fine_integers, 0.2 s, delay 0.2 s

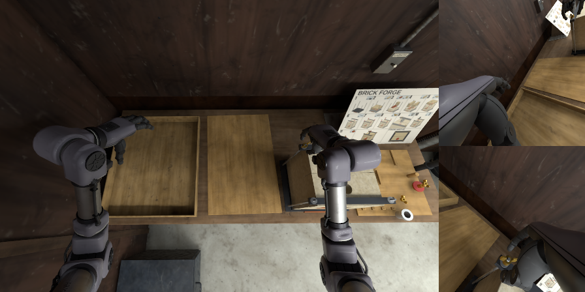R 477 -319 290, 3 0 -100, 99 11 3, 23, tips 15 20 124, 23 73 126, 5 43 72, -11 40 63, -27 37 57. L 451 270 361, 0 0 -100, -86 50 0, 96, tips 15 25 117, 27 -118 116, 5 -119 117, -17 -119 114, -42 -113 95. Base. Head 0 68. Camera 216 0 934, 37 0 -93, 0 -100 0
47658,-31939,29027,20776,23250,370,2333,1502,1984,12440,2283,7329,12604,500,4305,7188,-1134,3990,6347,-2700,3718,5727,45056,27048,36108,-15654,27191,25,9600,1501,2545,11685,2736,-11821,11631,500,-11912,11702,-1747,-11948,11378,-4214,-11283,9541,0,0,0,-13,11950

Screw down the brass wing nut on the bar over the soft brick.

47347,-31889,29232,20818,23298,280,2530,1496,1883,12440,2303,7384,12602,500,4352,7429,-1142,3991,6549,-2709,3778,5973,45039,27035,36083,-15654,27191,24,9600,1494,2503,11735,2759,-11899,11550,500,-11980,11771,-1738,-11947,11381,-4214,-11438,9396,-7,-23,1,-16,11949
